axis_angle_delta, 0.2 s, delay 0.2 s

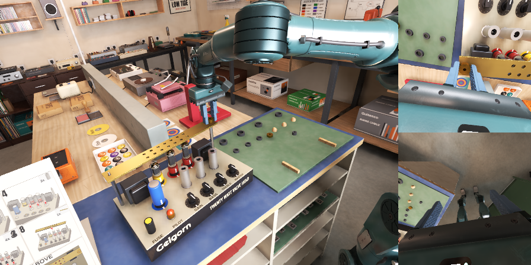R 481 -10 324, 0 0 -100, 0 -100 0, 110. L 178 665 189, 0 0 -100, -70 72 -1, 25. Base. Camera -475 520 542, 82 24 -52, 21 -97 -12

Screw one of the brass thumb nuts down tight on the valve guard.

right position: 0.0 0.0 0.0
left position: -0.3 0.0 -0.2; rotation: -0.04 0.06 1.00 9.5; gripper: 3.6
base: 0.0 0.0 0.0
